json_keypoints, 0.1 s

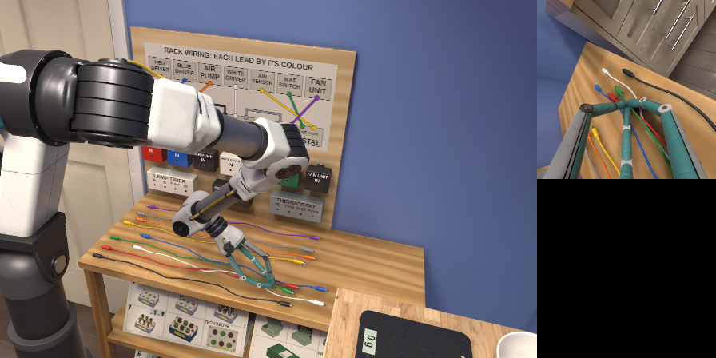R 390 -400 772, -10 -73 -67, 9 66 -74, 0, tips 0 -2 200, 5 4 201, -5 3 202. Base. Camera -521 -507 1629, 86 12 -50, 17 -99 4
{"arm": {"points": [402.0, -311.6, 852.1, 388.7, -406.4, 779.0, 390.6, -393.1, 764.1], "thumb": [0.0, -2.2, 200.2], "index": [5.2, 3.8, 201.1], "middle": [-4.7, 3.3, 201.5]}, "base": [0.0, 0.0, 0.000]}

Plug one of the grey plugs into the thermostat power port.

{"arm": {"points": [401.0, -311.3, 850.7, 386.2, -416.3, 789.0, 390.9, -382.6, 751.4], "thumb": [0.0, 17.6, 191.9], "index": [-19.2, -11.3, 188.4], "middle": [21.9, -12.8, 187.7]}, "base": [0.0, 0.1, 0.000]}
